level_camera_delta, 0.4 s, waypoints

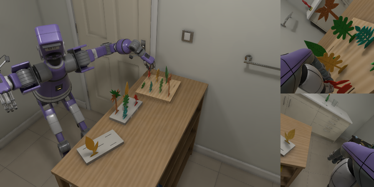R -614 685 832, 0 100 0, 63 0 -78, 96, tips 15 -12 123, 21 106 124, 4 106 125, -13 107 122. L 70 924 1511, 12 96 27, -91 0 42, 0, tips 15 -38 125, 21 -53 126, 4 -53 125, -13 -47 122. Base. Camera 1042, 0 61 79, 100 0 0

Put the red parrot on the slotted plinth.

R500500500 L441446362500511500500t500497499i500503500m500501500r500500500 B500500500
